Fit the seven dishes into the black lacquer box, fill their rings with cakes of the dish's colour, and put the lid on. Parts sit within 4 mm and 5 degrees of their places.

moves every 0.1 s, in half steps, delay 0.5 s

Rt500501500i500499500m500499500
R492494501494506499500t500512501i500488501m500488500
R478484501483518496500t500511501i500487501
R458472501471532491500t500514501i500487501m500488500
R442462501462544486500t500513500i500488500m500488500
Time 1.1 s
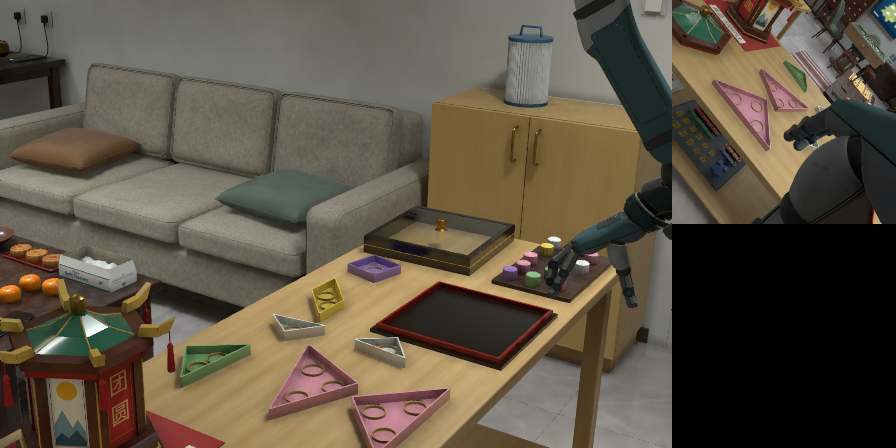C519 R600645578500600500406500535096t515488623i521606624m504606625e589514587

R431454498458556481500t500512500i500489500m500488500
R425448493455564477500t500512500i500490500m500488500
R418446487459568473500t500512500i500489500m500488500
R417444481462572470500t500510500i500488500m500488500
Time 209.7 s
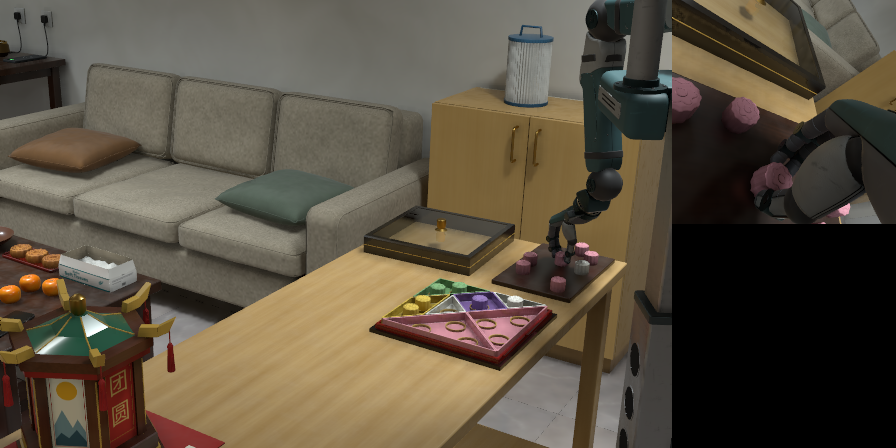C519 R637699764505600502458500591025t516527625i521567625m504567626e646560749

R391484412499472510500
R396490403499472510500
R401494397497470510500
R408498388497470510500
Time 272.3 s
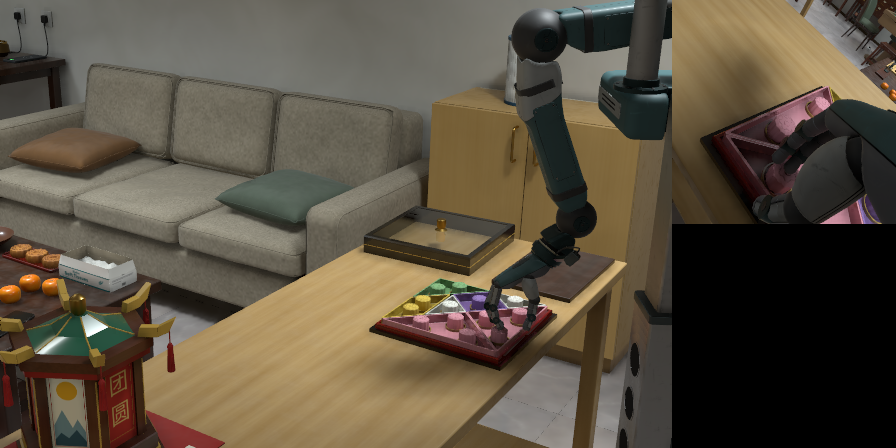C519 R589695658501598481402505520035t515522624i521571625m504572625e591558665

R467380512502502500500
R450384520
R435392528504502502500
R418410538506502501500
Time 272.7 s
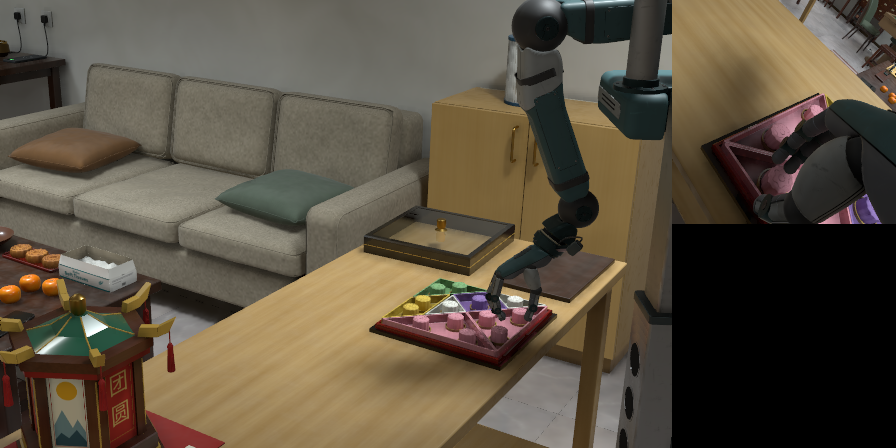C519 R588687658502598481402505519034t515522624i521571625m504572625e590551665

R407426547506504501500
R398448558506506499500
R395464569506506499500
R394482577508506501500
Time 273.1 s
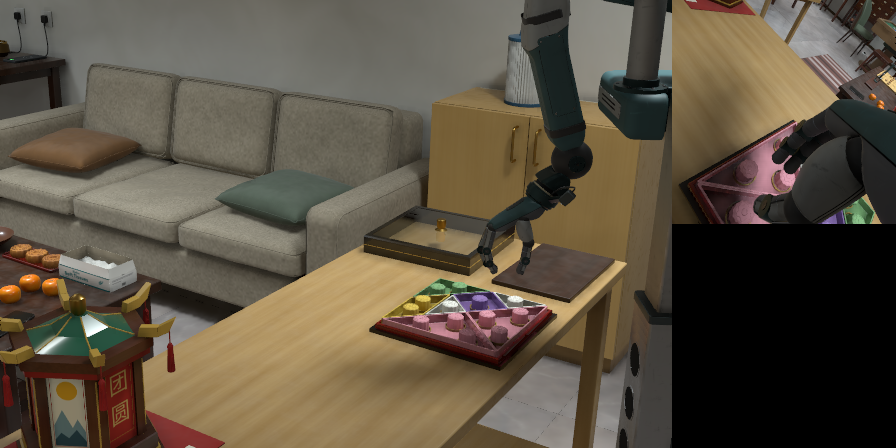C519 R582664661501598482402505520034t515522624i521571625m504572625e595524667

R397494582508506501500
R402502590508506501500
R406504593508506501500
R413506599508506501500
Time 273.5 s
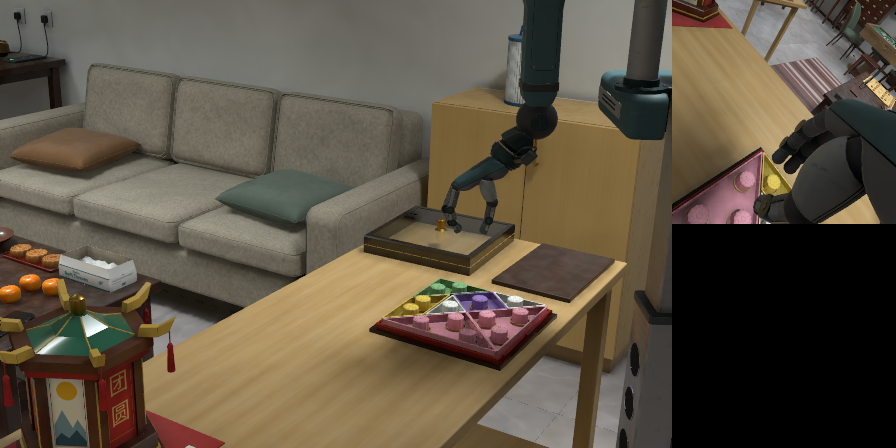C519 R563648670500599486403503523034t515522624i521571625m504572625e602508673

R417508602506506501500
R422508606506506501500
R426506609506506501500
R434506608506506501500
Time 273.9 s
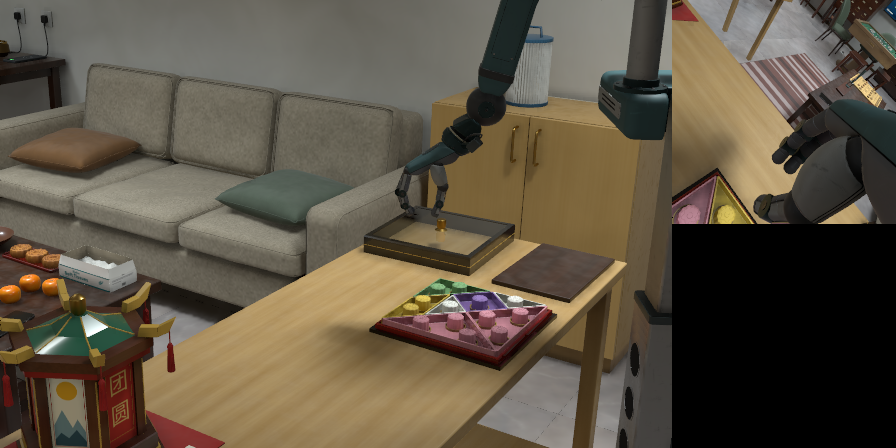C519 R541646686500600491404502527034t515522624i521571625m504572625e601511682

R442506603506506501500
R457504583506504499500
R473502560
R487502530
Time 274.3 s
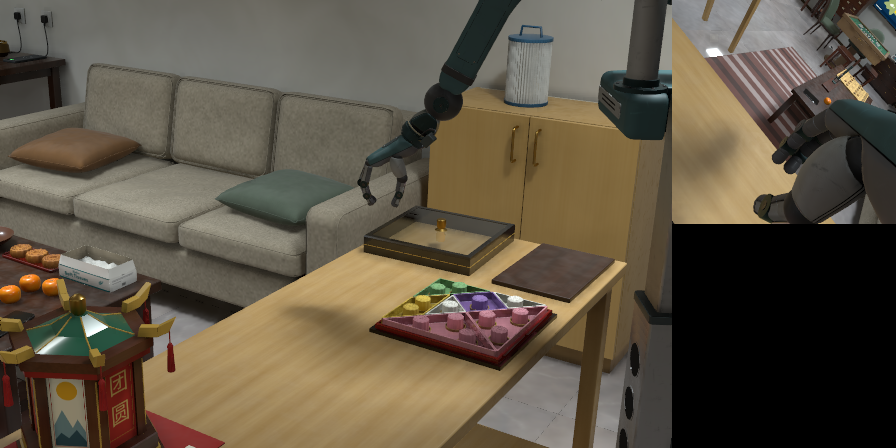C519 R524647706500600496405501531034t515522624i521571625m504572625e598521690

hold
R500500504
R500500502500500502500
hold
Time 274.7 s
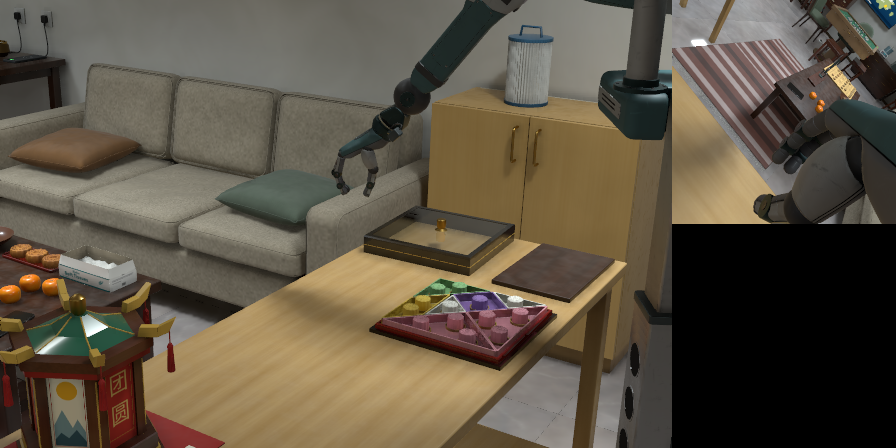C519 R511648726500600499406501535034t515522624i521571625m504572625e597533699

hold
hold
hold
hold
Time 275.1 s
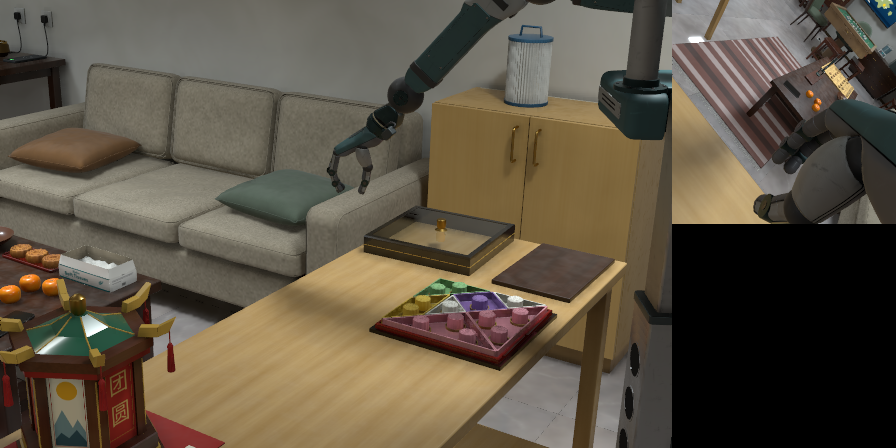C519 R509649730501600500406500535034t515522624i521571625m504572625e597536700

R502498498
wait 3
Ri500501500
Rt500496501i500506502m500502501
Rt500486502i501514502m500511502
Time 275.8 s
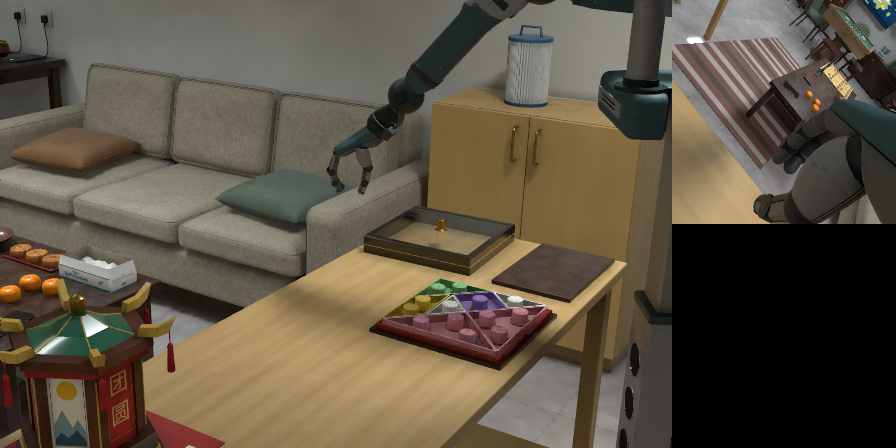C519 R509649730500600500406500535034t515522624i521571625m504572625e597535700

Rt500474501i502525501m501523502
Rt500472498i502525498m502529499
Rt500479497m502524498
Rt500489497i501511497
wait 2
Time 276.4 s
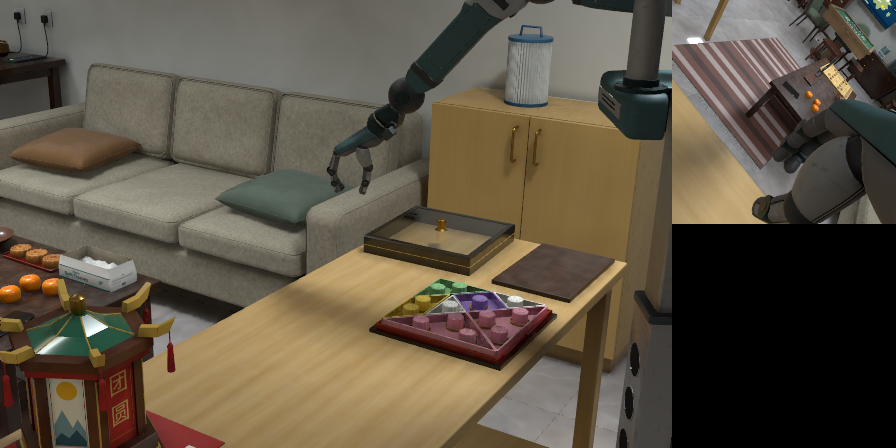C519 R509649730500600500406500535043t515518626i521577627m504575626e597535700

hold
R500502500
R500512500e500514500
R500528500e500530500
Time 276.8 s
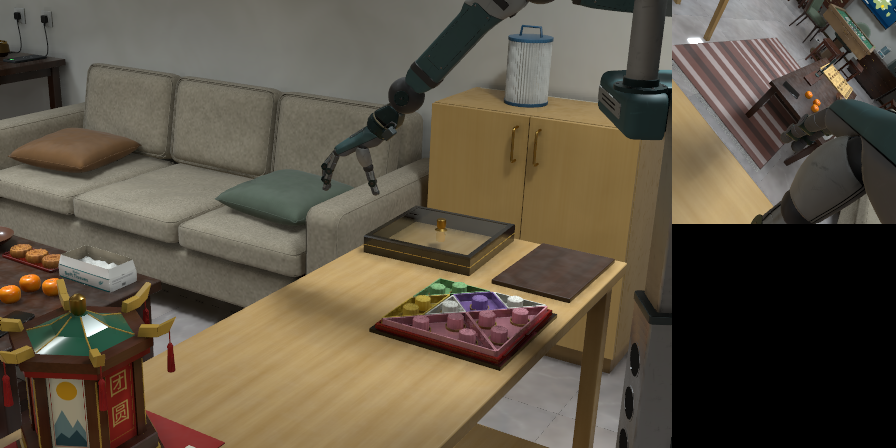C519 R509649730500600500406500535096t515490624i523602625m506605626e597535700

R500544502e500544500
R500552502e498552500
R502556500e498554500
R502548500e500548500
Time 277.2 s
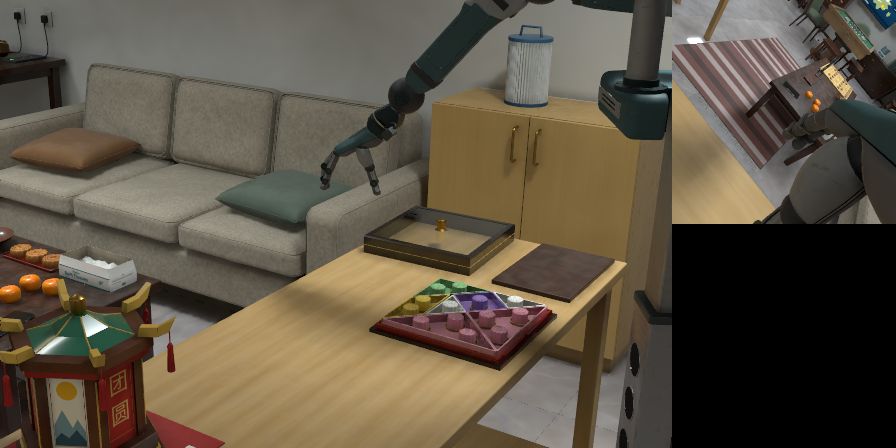C519 R509649730500600500406500535096t515488623i524606624m506606625e597535700

R500546500e500548500
R500546500e500548500
R500548500e500548500
R500544500e500544500
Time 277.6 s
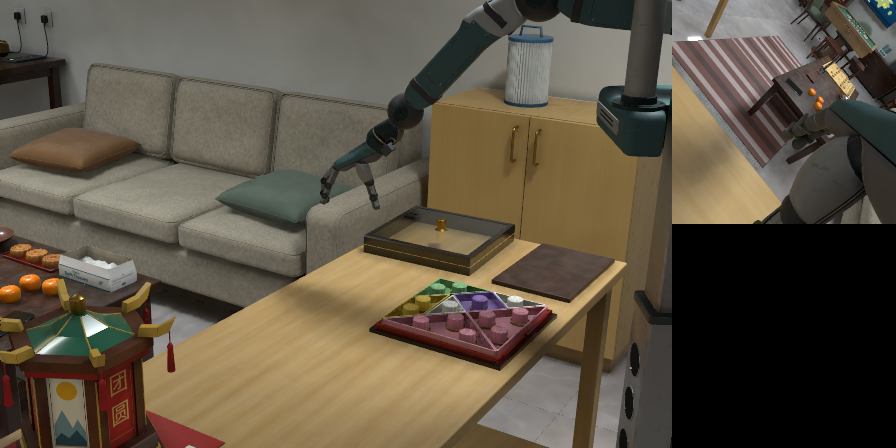C519 R509659730500600500406500535096t515488623i524606624m506606625e597544700

R502540500e500540500
R502530500e502530500
Re502516500
hold
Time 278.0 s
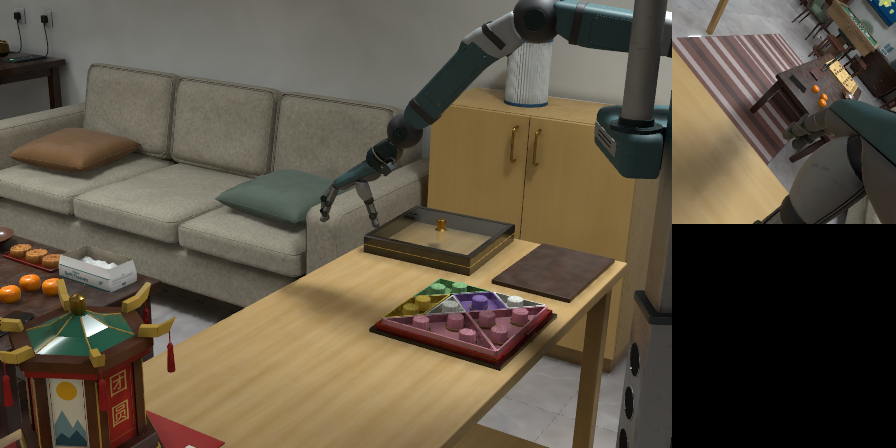C519 R509669730500600500406500535096t515488623i524606624m506606625e597554700

hold
hold
hold
hold
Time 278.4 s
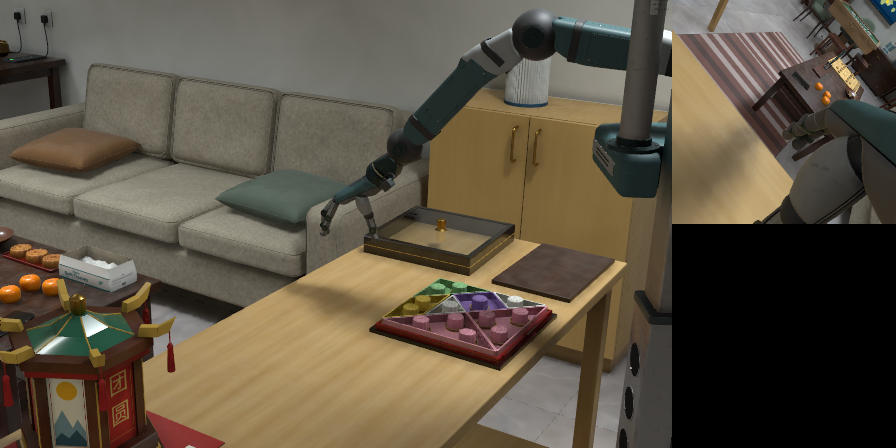C519 R509676730500600500406500535096t515488623i524606624m506606625e597562700

B500500495
B500500483
B500500466
R502500504 B500500451
B500500440
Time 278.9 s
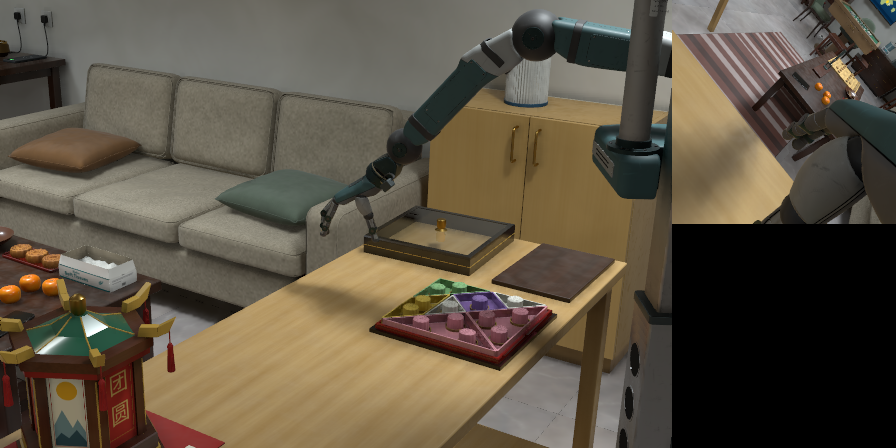C519 R509676730500600500406500535096t515488623i524606624m506606625e597562700

R502500502 B500500431
B500500425
B500500422
B500500423
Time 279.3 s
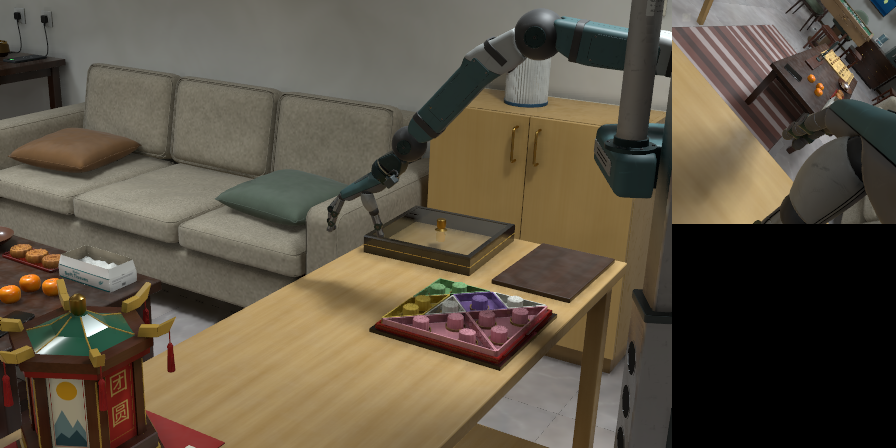C519 R514676740500600501409500541096t515488623i524606624m506606625e599562703

B500500427
R500500500500500500500 B500500435
B500500446
B500500459
